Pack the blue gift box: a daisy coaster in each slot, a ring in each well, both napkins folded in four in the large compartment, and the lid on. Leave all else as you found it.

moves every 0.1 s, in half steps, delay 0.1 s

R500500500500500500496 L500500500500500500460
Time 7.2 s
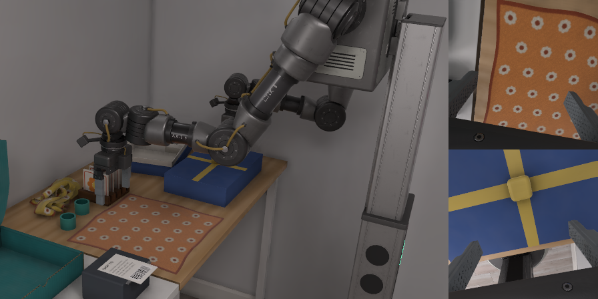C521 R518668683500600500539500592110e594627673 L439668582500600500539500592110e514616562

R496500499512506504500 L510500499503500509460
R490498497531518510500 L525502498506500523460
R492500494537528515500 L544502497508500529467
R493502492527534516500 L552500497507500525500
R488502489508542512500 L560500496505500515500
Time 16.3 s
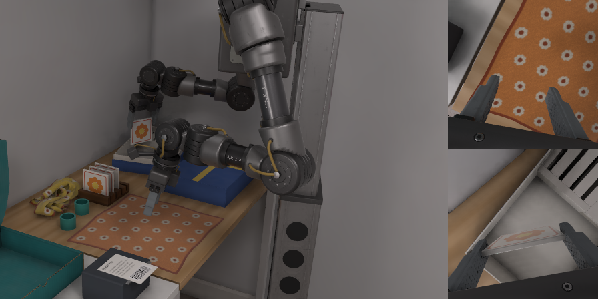C521 R436667725480596521573501568089e523626709 L465670572476597503511500599060e545619531

R518502610502442499500
R512502608502444499500
R500504596500452500500
R480504581500464500500
R462504568500474500500
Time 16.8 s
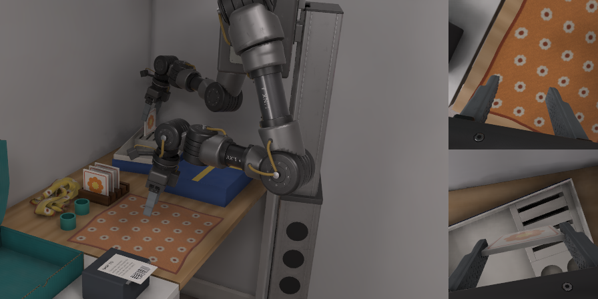C521 R440668753472596509532500595089e509626692 L465670572476597503511500599060e545619531

R454502556500482500500
R466500535500490500500
R484498514
hold
hold
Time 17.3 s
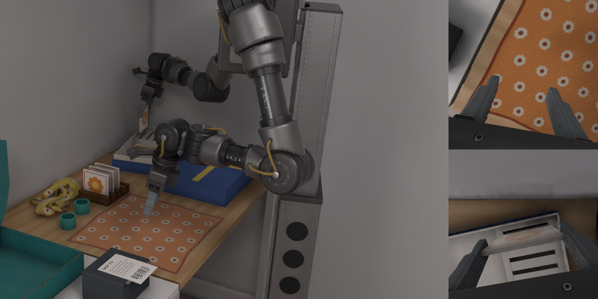C521 R432669765471596505518500598089e498621703 L464670572476597503511500599060e545619531

R499498498500500500500
hold
hold
R499520498
R499538498500498500500
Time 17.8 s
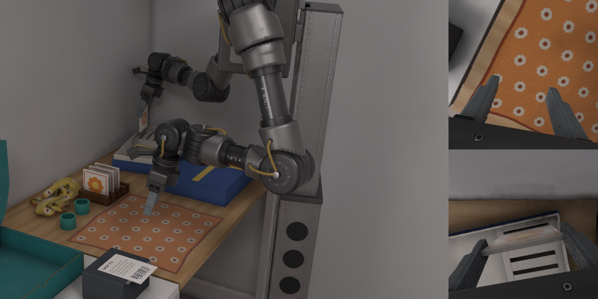C521 R432669765471596505518500598089e498621703 L465670572476597503511500599060e545619531

R501540497
R500528500
R500516500
hold
hold
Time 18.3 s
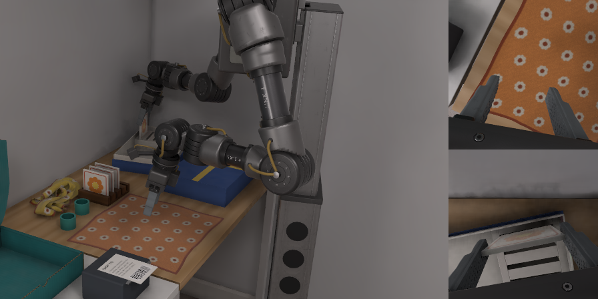C521 R432676765471596505517500599089e499622704 L465670572476597503511500599060e545619531

hold
R500526500
R500552500500500500514
R500544500500500500513
hold
hold
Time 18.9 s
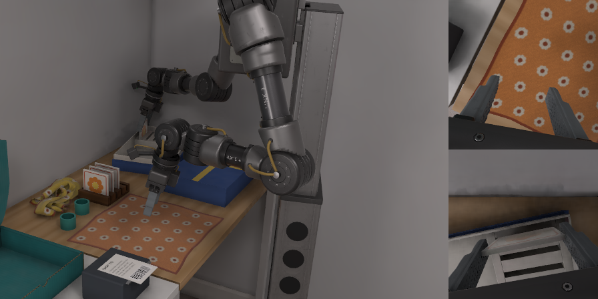C521 R432684765471596505517500599093e500621706 L465670572476597503511500599060e545619531

R501494497
R504478499
R504458499
R505446496
R502446489502496499460
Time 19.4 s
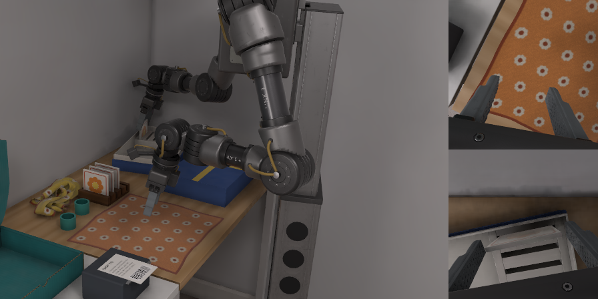C521 R432679765471596505517500599102e500622704 L465670572476597503511500599060e545619531

R501462466511478500460
R496482440520458502460
R494496422522444496460
R492500416521440493460
R491502414518440491461
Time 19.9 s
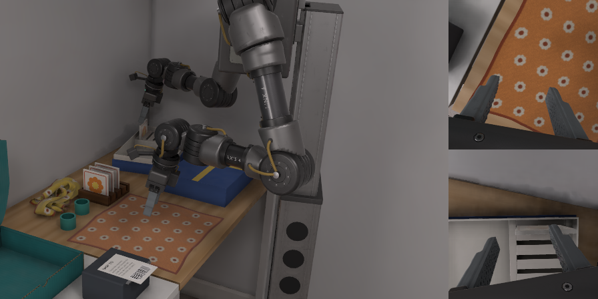C521 R432671756470595508497491600064e505624698 L465670572476597503511500599060e545619531

R491504414516440492500
R491502414517438494500
R490502412517438494500
R490500412517438494500
R491500414517440494500
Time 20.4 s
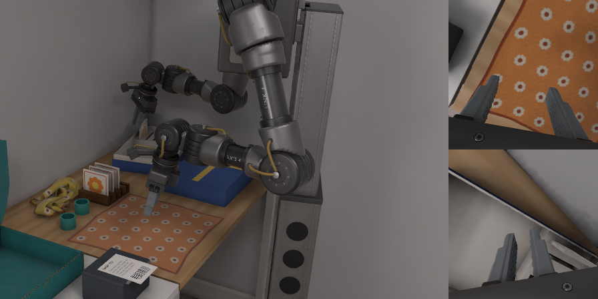C521 R429671732472596509442476578018e514626696 L465670572476597503511500599060e545619531

R491502414517440494500
R491502414517440494500
R489500415517440494500
R491500414514440493500
R490500412514438493500
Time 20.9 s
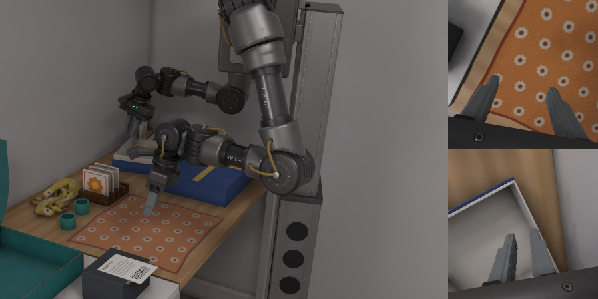C521 R427672710473596509410471533018e517627700 L465670572476597503511500599060e545619531

R490502412517438494500
R489502415517440494500
R490502417517440494500
R488500413517440494500
R490500412517440494500
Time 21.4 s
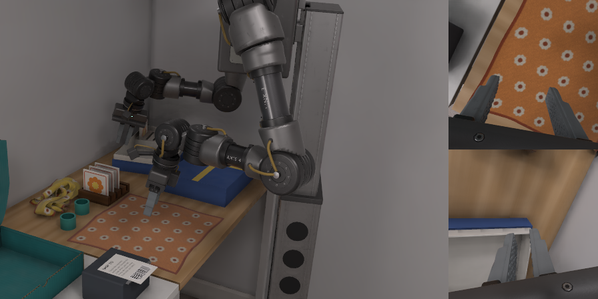C521 R425672688473596509406476477018e510625702 L465670572476597503511500599060e545619531

R491500414516440492500
R493500413516438492500
R491500414516440492500
R491500414516440492500
R490500417516442492500
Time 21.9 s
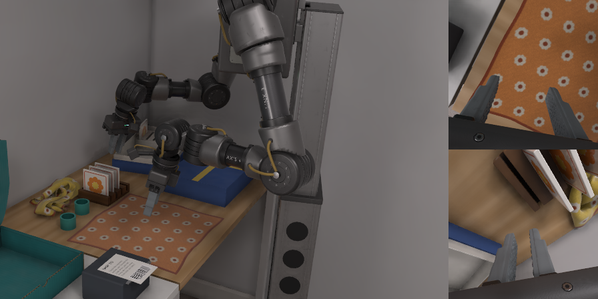C521 R422672666474596510431489429018e498622698 L465670572476597503511500599060e545619531

R492500422514446493500
R495500449509464497500
R498500477504484499500
R501500496
hold
